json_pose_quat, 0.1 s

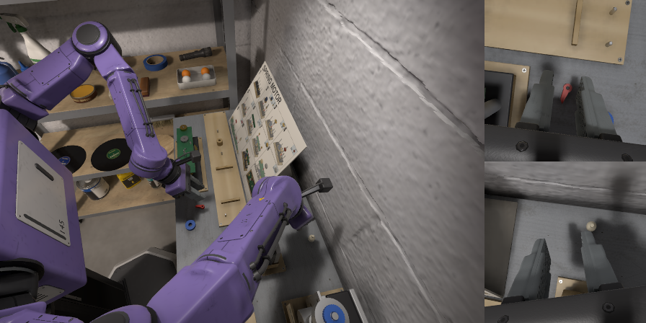R 635 -253 142, 49 0 -87, 0 -100 0, 35. L 428 -22 85, 43 -16 -89, -35 -94 0, 27. Base. Camera 374 -417 721, 29 54 -79, 87 -49 -2
{"right": {"position": [0.635, -0.253, 0.142], "rotation": [0.002, -0.967, 0.002, -0.255], "gripper": 0.035}, "left": {"position": [0.428, -0.022, 0.085], "rotation": [0.041, 0.957, -0.173, 0.230], "gripper": 0.027}, "base": [0.000, 0.000, 0.000]}

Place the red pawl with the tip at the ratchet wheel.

{"right": {"position": [0.663, -0.283, 0.098], "rotation": [0.010, -0.967, -0.032, -0.251]}, "left": {"position": [0.427, -0.032, 0.054], "rotation": [0.039, 0.957, -0.171, 0.230]}}
